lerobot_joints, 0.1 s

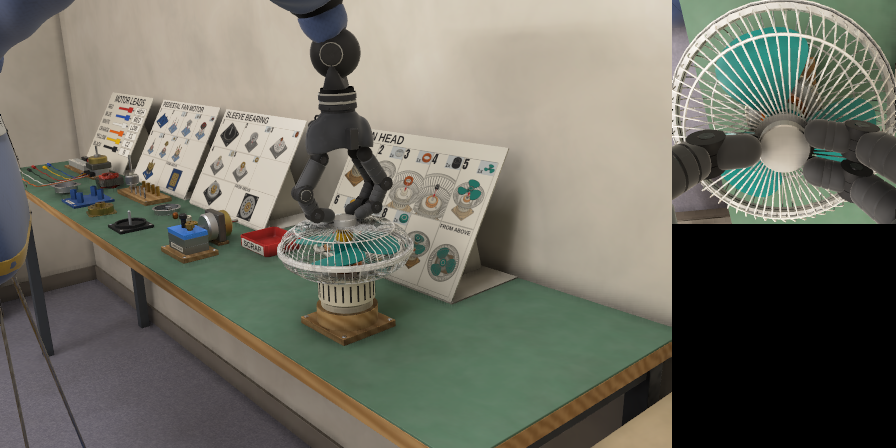R joints 130 53 -130 117 -73 17 142, 666 -372 188, 1 0 -100, 99 11 1, 29, tips 0 -27 158, 15 23 160, -15 25 160. Torso joints 626. Base. Camera 278 -1352 490, 34 90 -28, 93 -37 -4
{"j1.pos": 130.3, "j2.pos": 52.8, "j3.pos": -130.2, "j4.pos": 117.3, "j5.pos": -73.4, "j6.pos": 16.9, "j7.pos": 142.2, "grip.pos": 19, "thumb_x.pos": 0.0, "thumb_y.pos": -27.4, "thumb_z.pos": 157.8, "index_x.pos": 15.2, "index_y.pos": 23.5, "index_z.pos": 159.9, "middle_x.pos": -15.2, "middle_y.pos": 25.3, "middle_z.pos": 159.9, "t1.pos": 625.6, "forward.pos": 0.0, "left.pos": 0.0, "turn_left.pos": 0.0}

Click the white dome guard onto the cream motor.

{"j1.pos": 129.3, "j2.pos": 52.9, "j3.pos": -130.4, "j4.pos": 117.2, "j5.pos": -72.8, "j6.pos": 16.0, "j7.pos": 142.1, "grip.pos": 9, "thumb_x.pos": 0.0, "thumb_y.pos": -18.3, "thumb_z.pos": 154.4, "index_x.pos": 15.2, "index_y.pos": 16.4, "index_z.pos": 157.3, "middle_x.pos": -15.2, "middle_y.pos": 16.6, "middle_z.pos": 156.5, "t1.pos": 624.9, "forward.pos": 0.1, "left.pos": 0.1, "turn_left.pos": 0.0}
